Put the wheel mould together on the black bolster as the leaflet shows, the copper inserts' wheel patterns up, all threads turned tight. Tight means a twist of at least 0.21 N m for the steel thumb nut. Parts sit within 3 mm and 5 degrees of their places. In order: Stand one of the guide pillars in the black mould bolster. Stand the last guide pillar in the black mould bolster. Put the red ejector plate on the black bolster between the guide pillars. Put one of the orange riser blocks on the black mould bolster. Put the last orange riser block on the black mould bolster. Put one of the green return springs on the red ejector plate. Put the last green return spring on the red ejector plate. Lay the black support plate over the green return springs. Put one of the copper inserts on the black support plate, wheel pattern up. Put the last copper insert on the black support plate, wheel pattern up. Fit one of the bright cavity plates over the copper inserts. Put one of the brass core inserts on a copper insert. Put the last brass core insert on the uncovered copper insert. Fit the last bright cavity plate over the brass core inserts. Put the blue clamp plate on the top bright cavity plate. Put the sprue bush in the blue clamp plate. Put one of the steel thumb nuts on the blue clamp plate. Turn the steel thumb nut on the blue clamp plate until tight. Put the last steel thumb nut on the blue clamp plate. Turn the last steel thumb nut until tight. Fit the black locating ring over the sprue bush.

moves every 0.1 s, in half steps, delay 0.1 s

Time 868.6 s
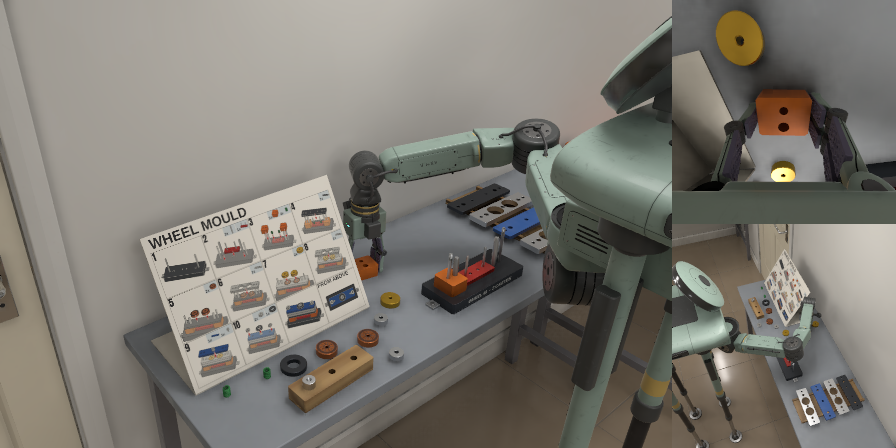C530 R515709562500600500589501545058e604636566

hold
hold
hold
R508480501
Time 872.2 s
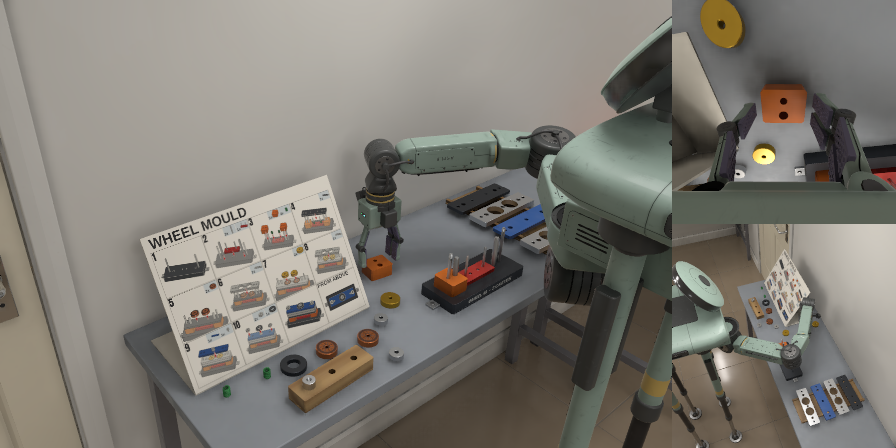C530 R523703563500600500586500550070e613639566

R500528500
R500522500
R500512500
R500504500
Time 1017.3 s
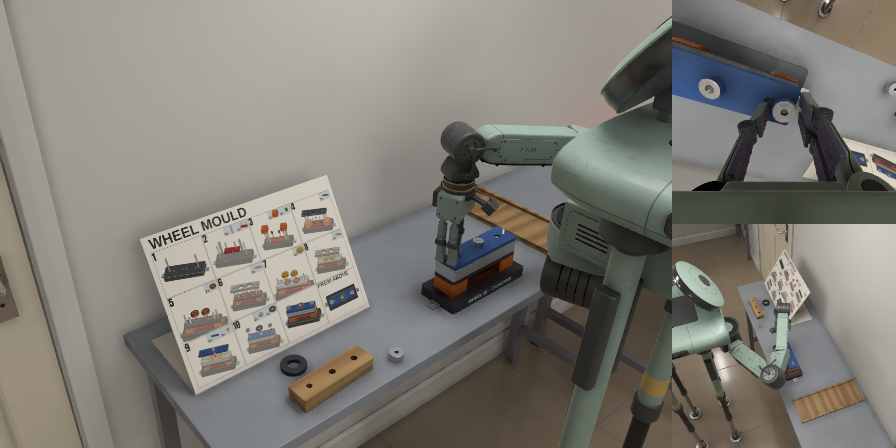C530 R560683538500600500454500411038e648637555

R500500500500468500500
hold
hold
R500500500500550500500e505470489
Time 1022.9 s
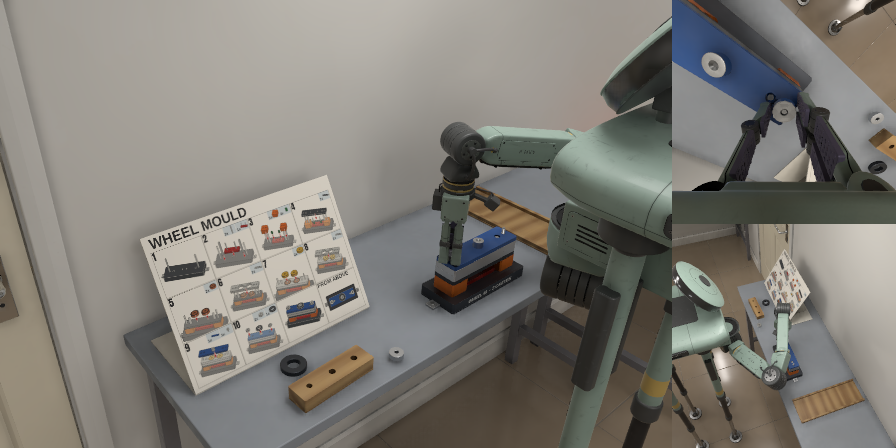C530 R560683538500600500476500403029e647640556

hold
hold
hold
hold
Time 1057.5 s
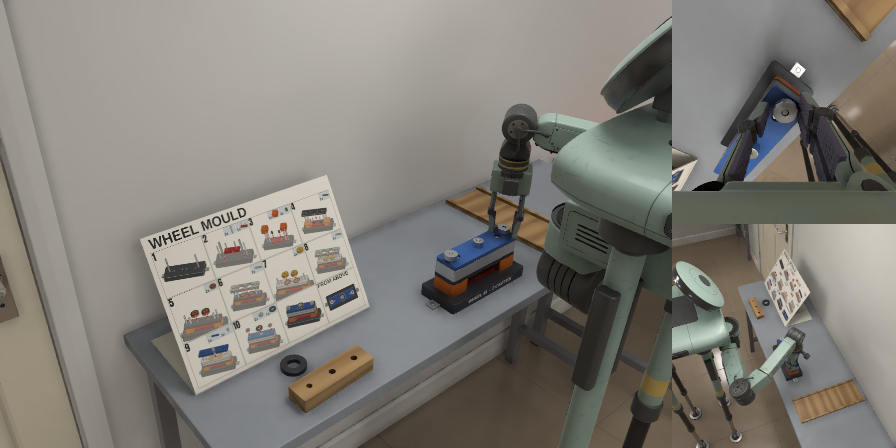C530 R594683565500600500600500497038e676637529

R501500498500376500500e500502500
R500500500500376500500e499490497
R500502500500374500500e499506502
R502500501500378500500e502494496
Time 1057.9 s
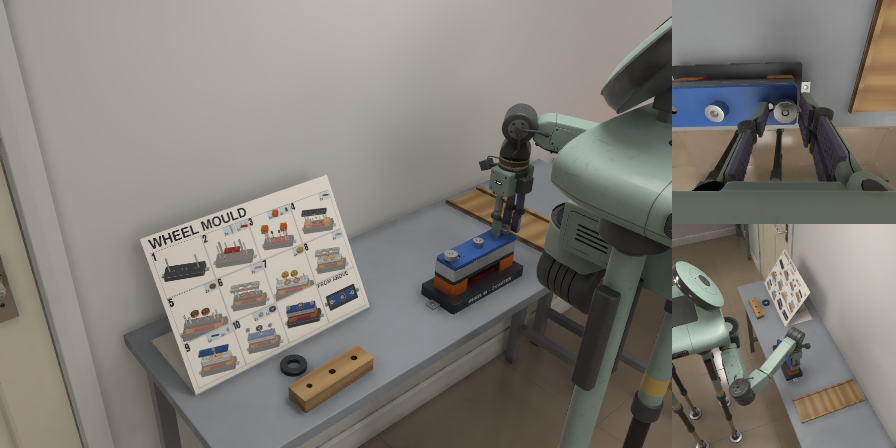C530 R594683565500600500565500576038e676637529

R501500498500376500500e502506501
R501498498500376500500e502494496
R500500500500376500500e499504502
R502500501500376500500e502494496
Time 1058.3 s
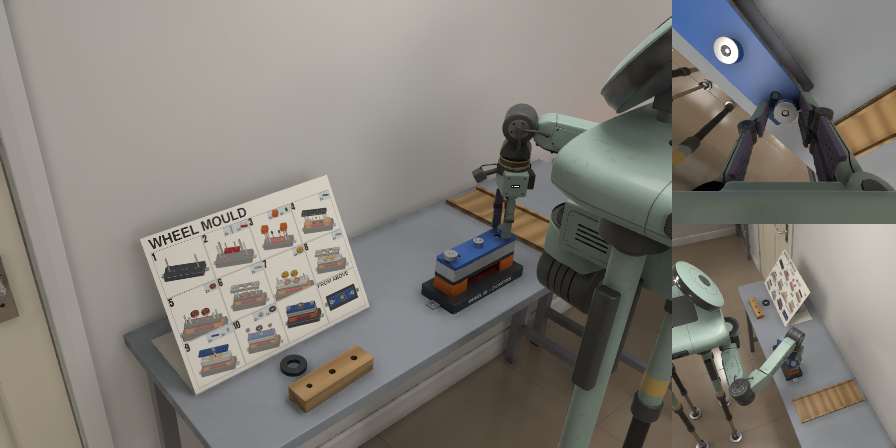C530 R595683565500600500482500598038e676637529

R500500500500376500500e501508503
R502500501500376500500e501498498
R500500500500376500500e499504502
R502500501500376500500e499492497
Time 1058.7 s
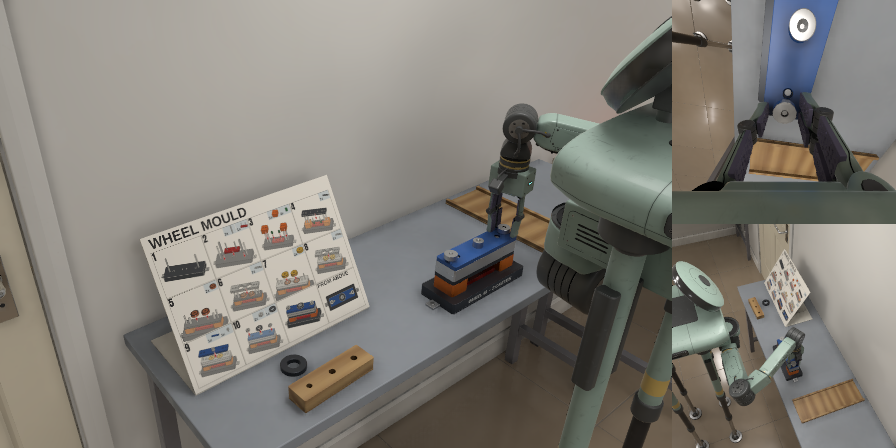C530 R595683565500600500412500548038e676637529

R500500500500376500500e499504502
R499500502500376500500e501494498
R499500502500374500500e498504504
R499500502500382500462
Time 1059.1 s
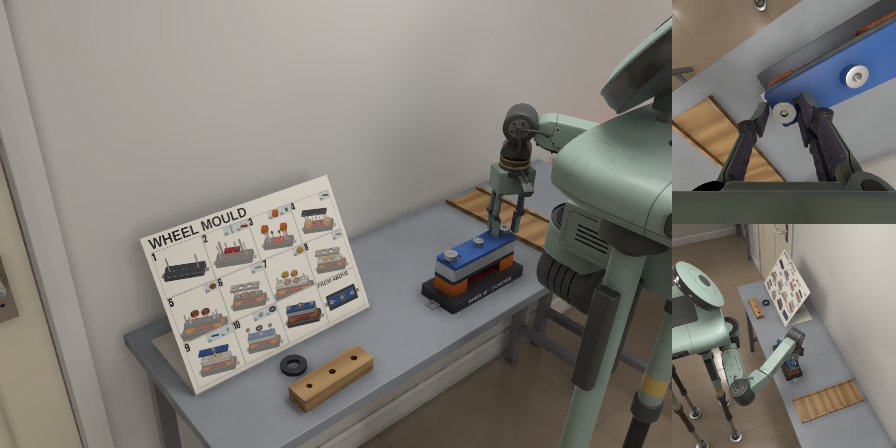C530 R595683565500600500407500463038e676637529

R500500500500422500500
R500500500500470500500
R500500500
hold
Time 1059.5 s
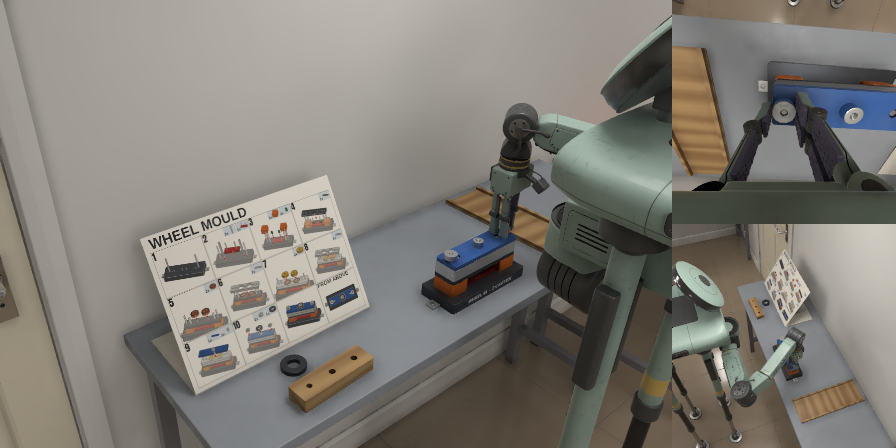C530 R595683565500600500426500433029e676640530

hold
hold
hold
R500500500500544500500
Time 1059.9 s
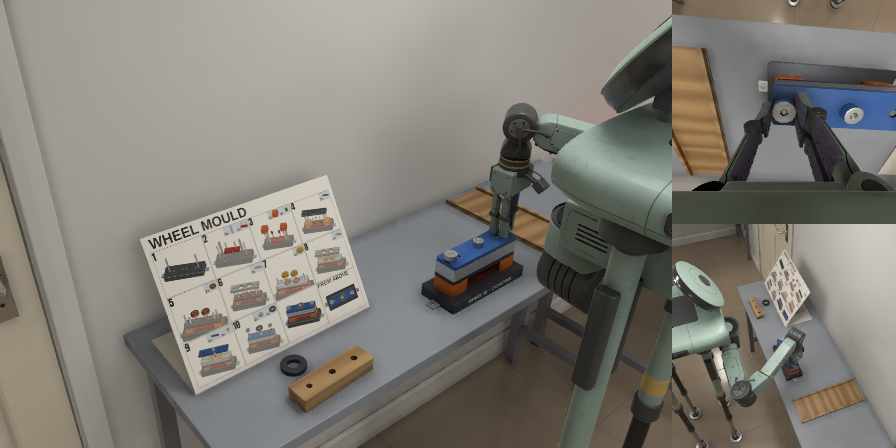C530 R595683565500600500426500433028e676640530

R500500500500590500500e503460484
R501500498500612500500
R501500498500612500500
R501500498500614500500
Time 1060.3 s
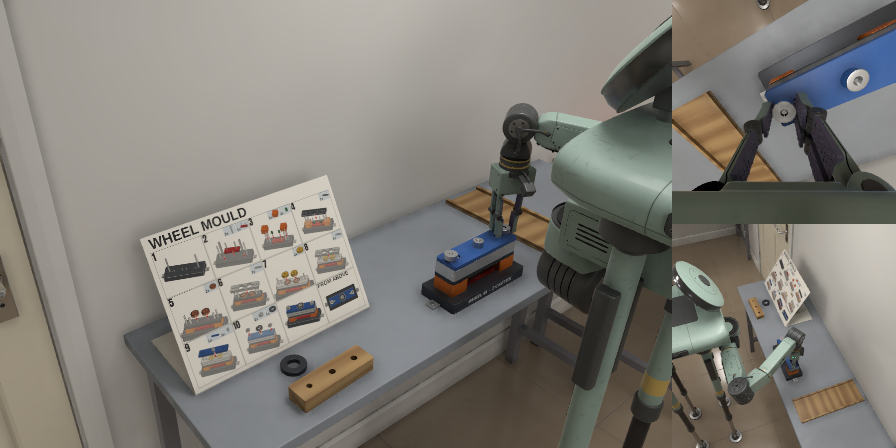C530 R595683565500600500400500497028e676632527

R501502498500616500500
R501502498500616500500e495468487
R501502498500612500500e497482492
R499502497498612499500e498496499
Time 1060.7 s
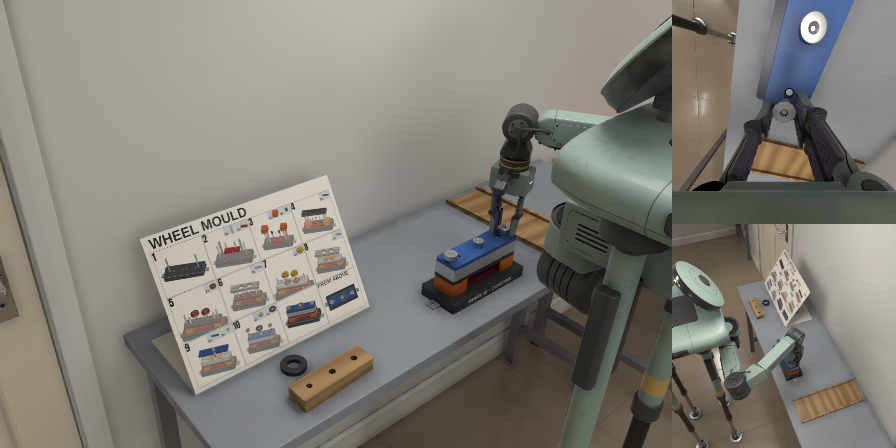C530 R595683565500600500430500572028e675625524

R499502497498612499500e498496499
R499502497500616500500e499502502
R499502497500614500500e500498500
R499502497500612500500e499502502
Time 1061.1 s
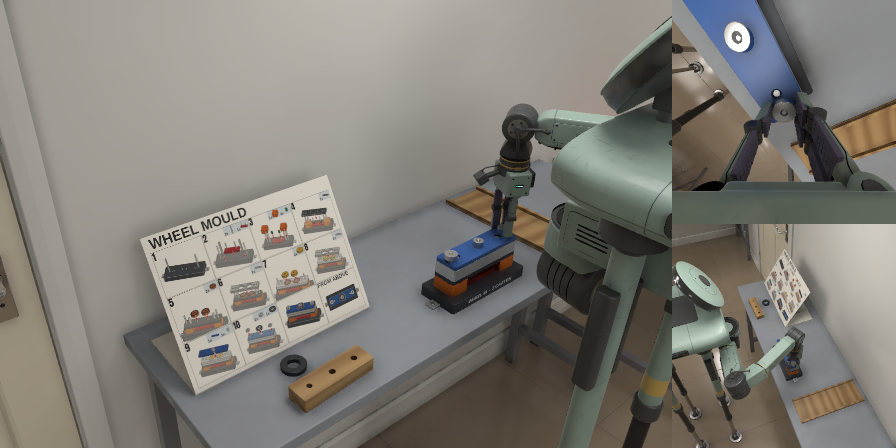C530 R595683565500600500494500600028e675625524

R498502499500614500500e497498501
R498502499499614502500e500510504
R498502499499614502500e501498498
R498502499500616500500e501506503
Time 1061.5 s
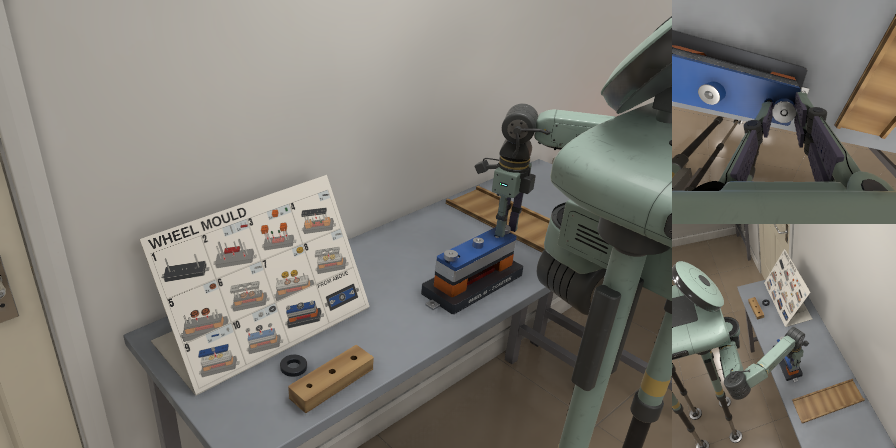C530 R595683565500600500576500565028e675625524

R498502499500612500500e497498501
R498502499499614502500e501508503
R498502499499612502500e499494497
R497502501500598500500e498502504
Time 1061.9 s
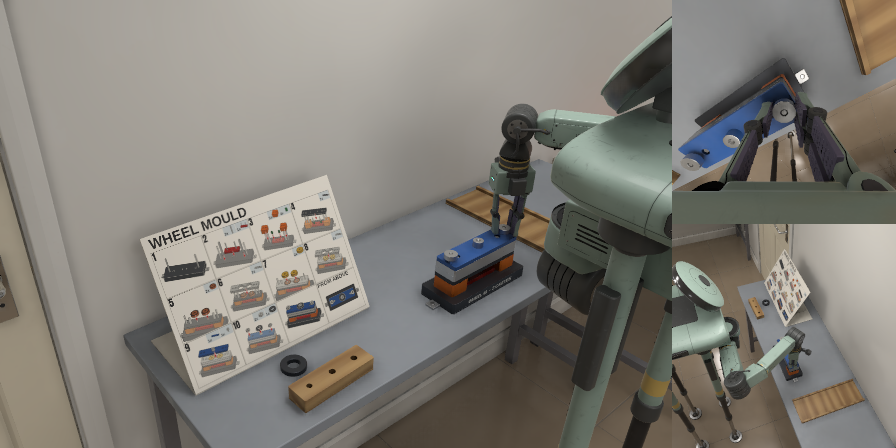C530 R595683565500600500600500500028e675625524

R497502501499580502500e500510504
R497500501499568502500
R497500501500568500500e502502501
R497500501500568500500e502510505
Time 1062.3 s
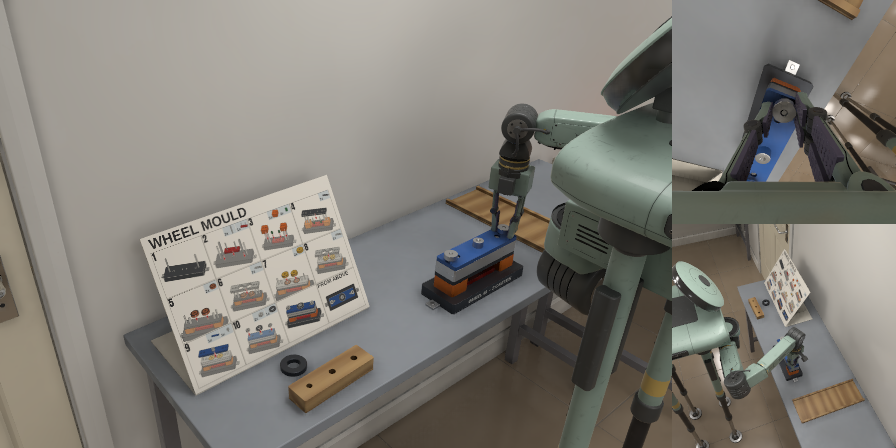C530 R595683565500600500581500441028e675624524

R497500501500564500500
R497500501500542500500
hold
hold
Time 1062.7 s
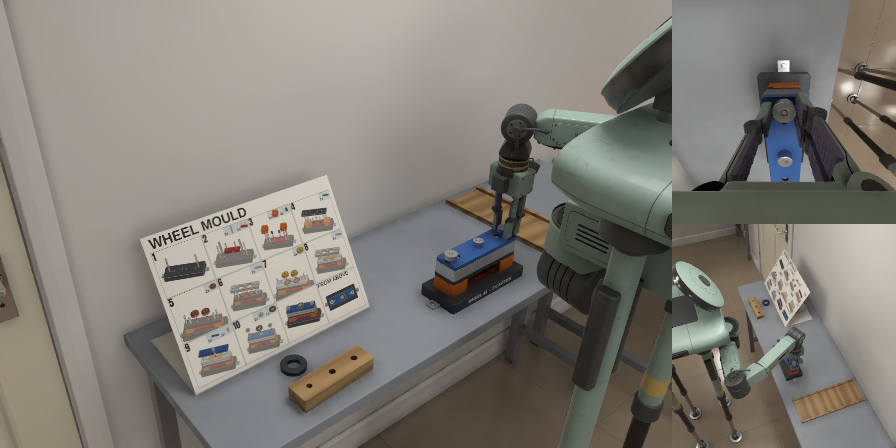C530 R595684565501600500560500420028e675624524

hold
R500500500500500500500
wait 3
R500500500500500500510
hold
hold
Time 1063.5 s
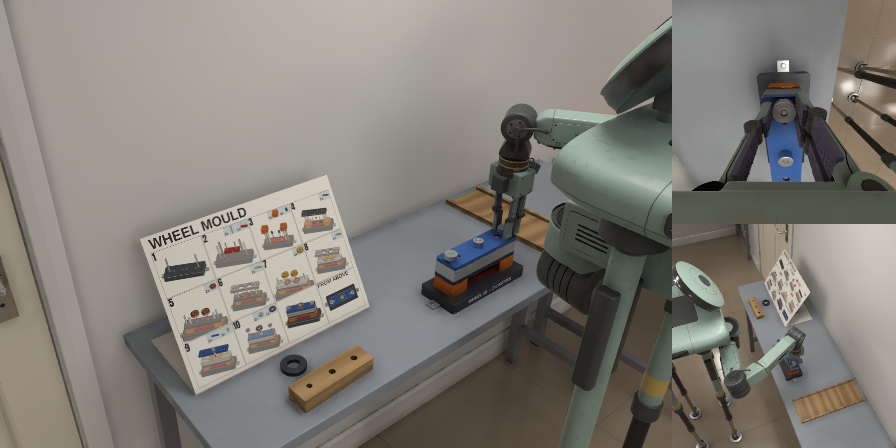C530 R595684565501600500560500420030e675624524

hold
hold
hold
R498478499
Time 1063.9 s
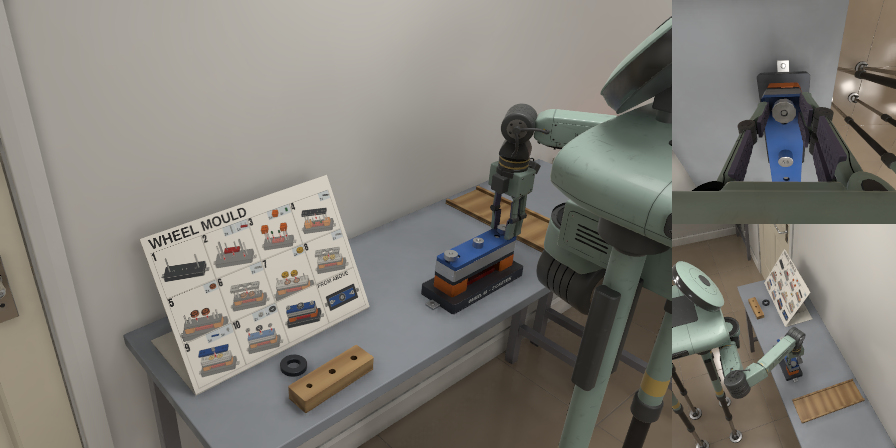C530 R595684565501600500560500420038e675624524

R496454498499500502500
R488428493499498502500e490478498
R475422483500494500500e485496520
R447448462500488500500e473500538
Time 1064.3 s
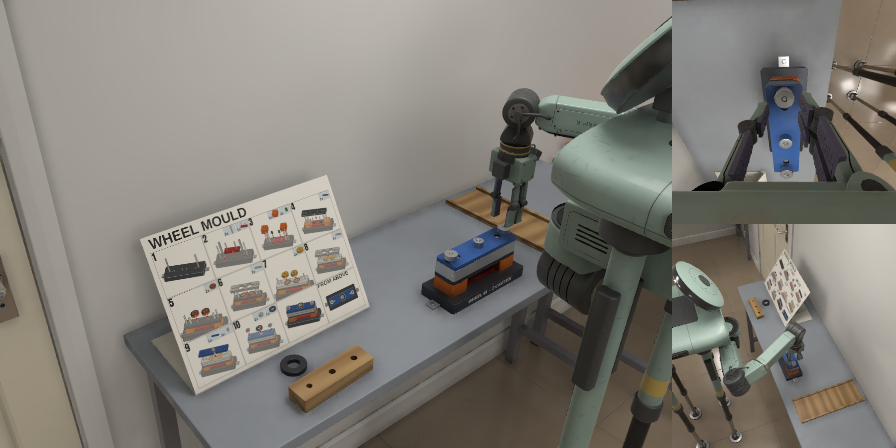C530 R592671564500600500561500421038e673621525

R421484445500484500505e459490545
R406510434500480500500e447486553
R407518432500478500507e439510572
R405524431500476500500e429514579
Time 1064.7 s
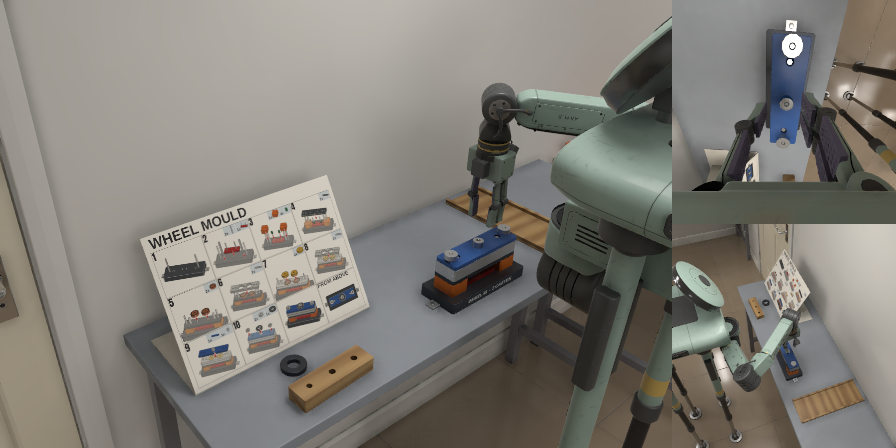C530 R574670551500600501571500430046e663620536

R406528434500476500505e418502569
R406528434497474501500e410506568
R407526432497474501506e398518572
R406526434499474502500e391510562
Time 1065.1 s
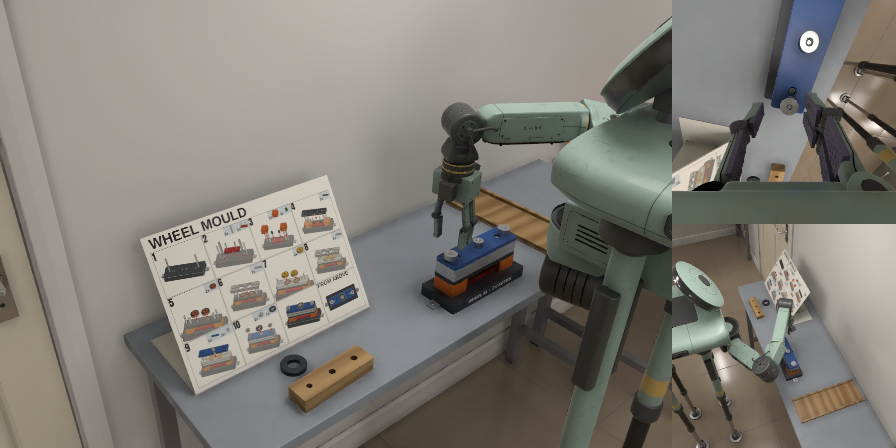C530 R555675538501600500582500443054e644621551

R407528432499472502506e384498548
R407528432499470502500e376512545
R406526434499472502505e366530543
R407528437499472502500e368526529
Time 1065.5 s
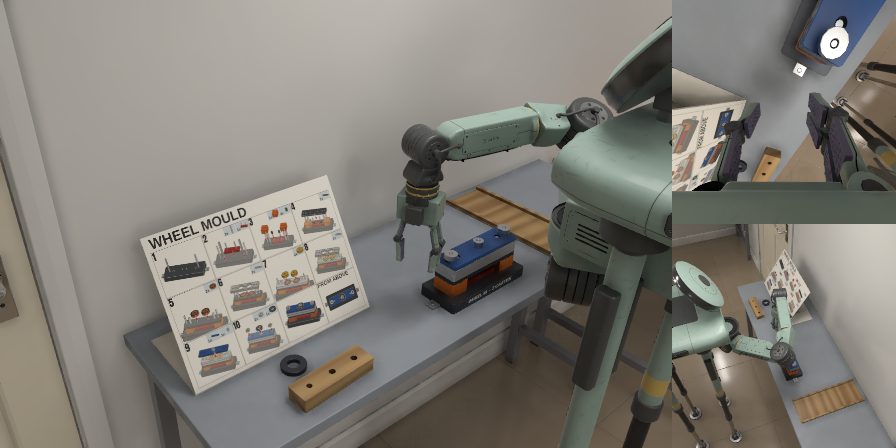C530 R536681524501600500592499461064e618624561

R408526435499472502500e372510510
R407526432499472502500e371502497
R407526437501474503500e377504489
R405528433501472503500e375510482
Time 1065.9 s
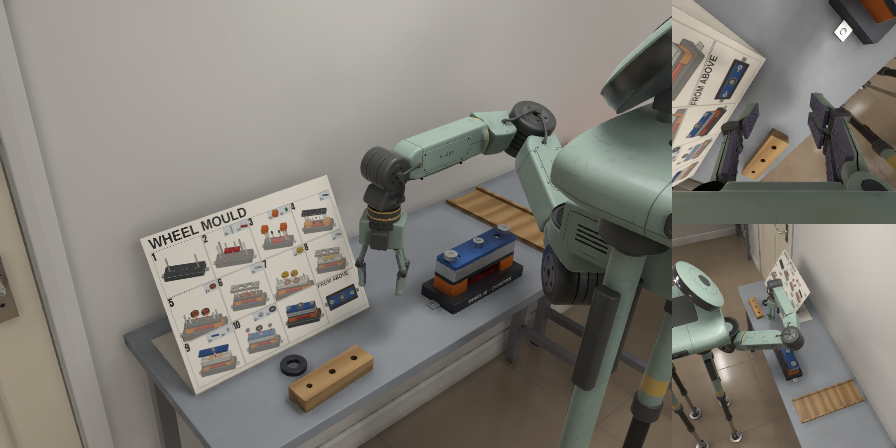C530 R517687510501600500598499480064e590625562

R406526434499474502500
R408526435499474502500
R406528434499476502500
R407532437499478502500
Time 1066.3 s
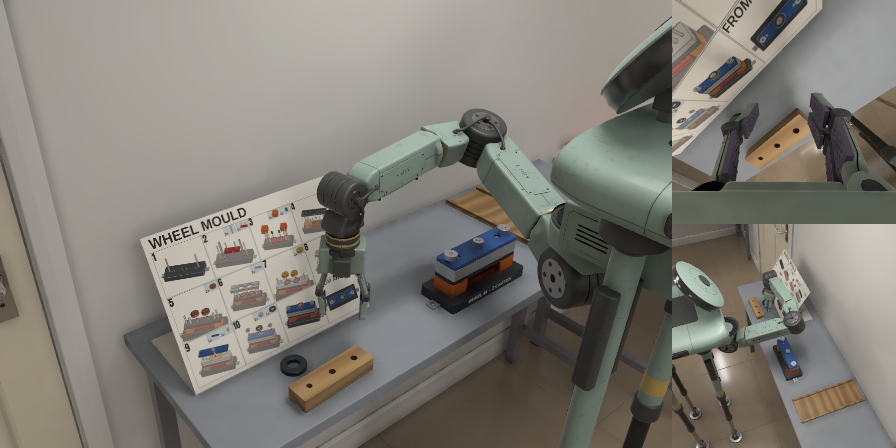C530 R497692496501600500600499499064e566628555

R410536440499480502500
R421540447501482503500
R437540458501486503500
R457540473499490502500e461532479
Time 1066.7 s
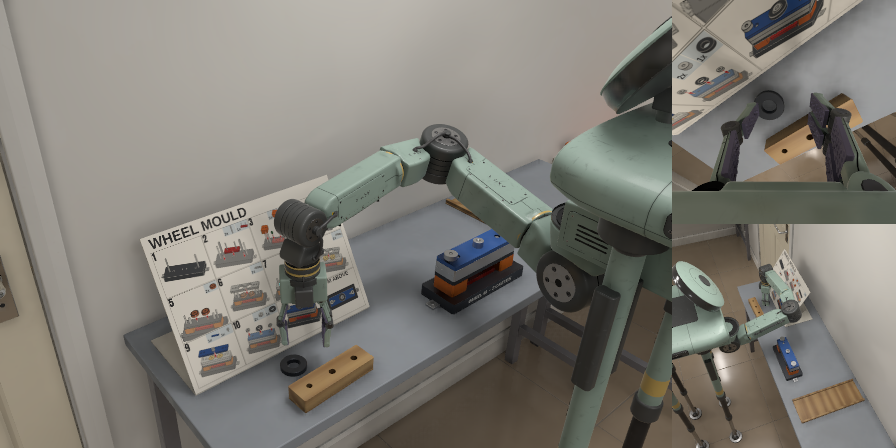C530 R481700485501600500599499512064e548633545

R477536488499494502500
R491524496499496502500
hold
R499500502
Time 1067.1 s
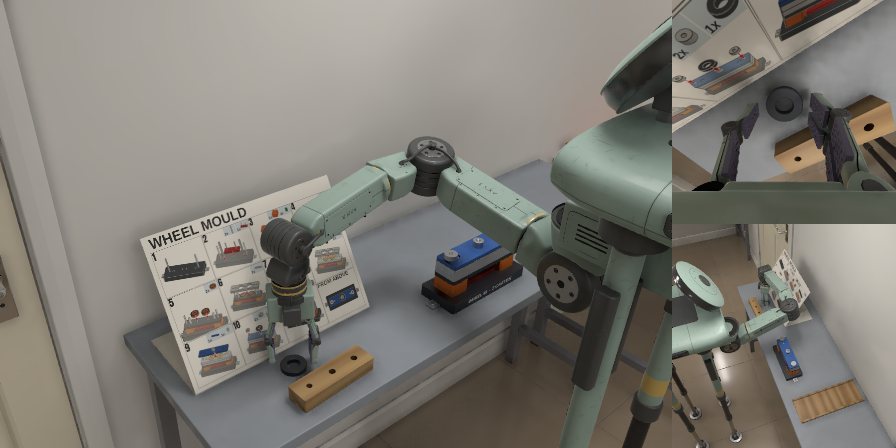C530 R478705483501600500599500515064e545637543

hold
hold
hold
R501512498
R503522497
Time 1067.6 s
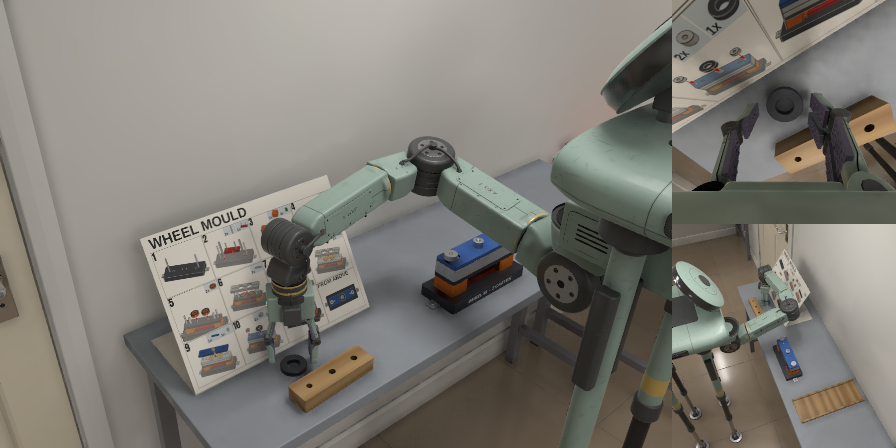C530 R478705483500600500599500515064e545637544

R503524499
R500520500
R500512500
hold
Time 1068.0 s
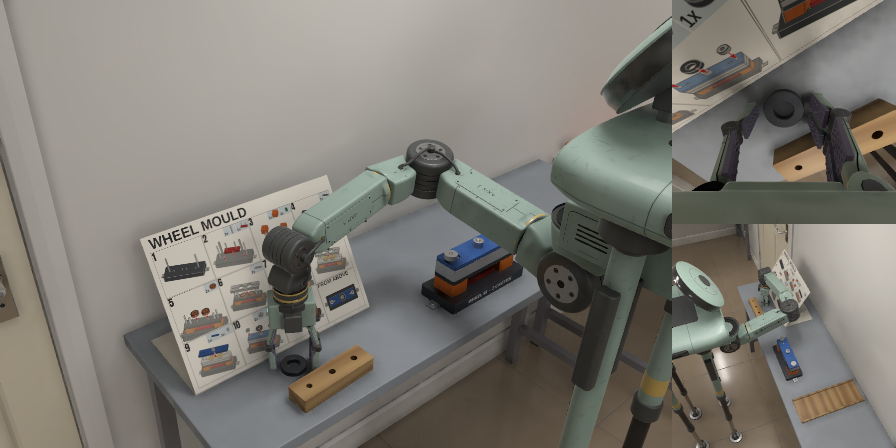C530 R479710483500600500599500515064e545639544

hold
R500500500500498500478
hold
hold
hold
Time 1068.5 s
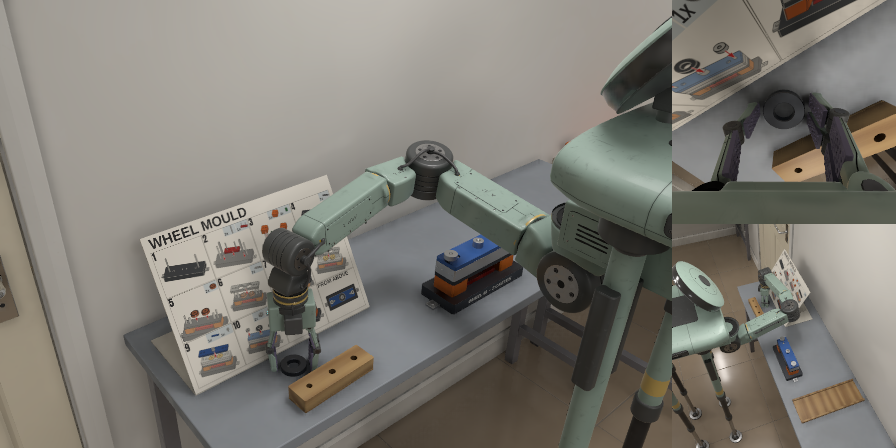C530 R479710483500600500599500516058e545639544

hold
hold
hold
hold
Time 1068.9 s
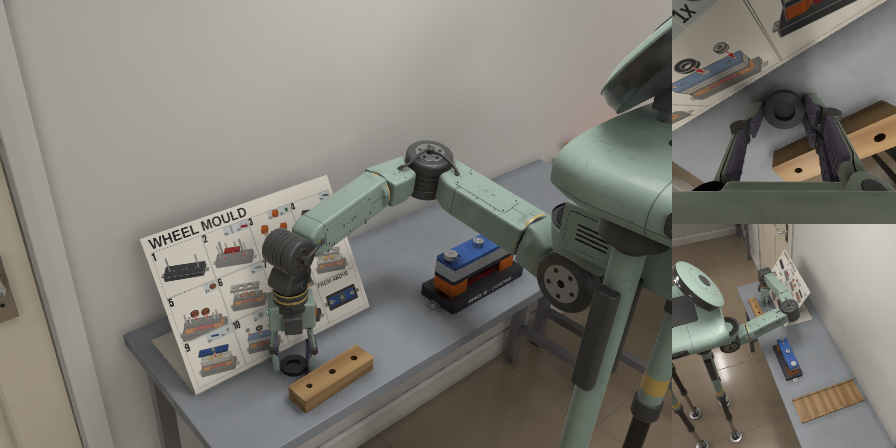C530 R479710483500600500599500516050e545639544

hold
hold
R504480502500504500500
R512458507500506500500
R535444526500510500500
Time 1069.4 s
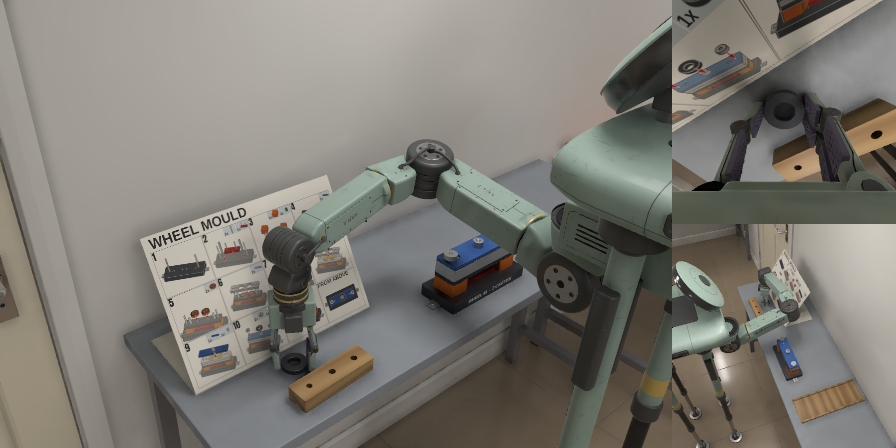C530 R479708483500600500599500514050e545638544

R560442543500516500500
R577448555500522500500
R587456561500524500500e597474552
R590464564501526498500
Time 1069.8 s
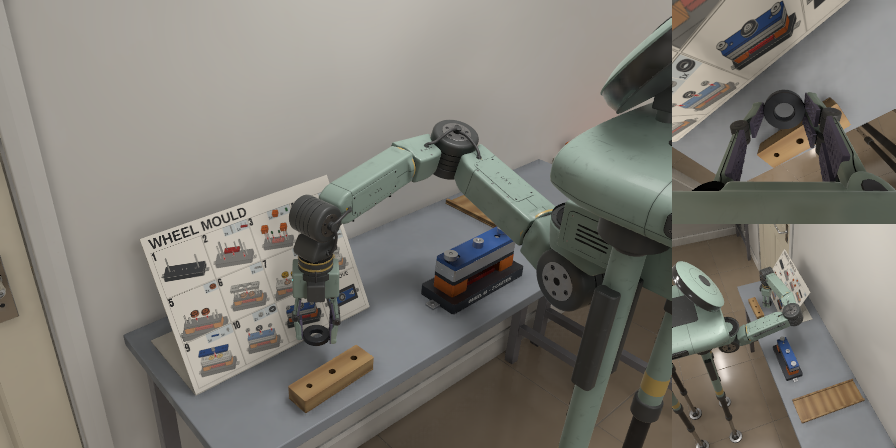C530 R494696494499600500600501500050e562629554

R592468565499528497500
R589470562499528497500
R592470565499530497500
R590470564501530498500e618488520
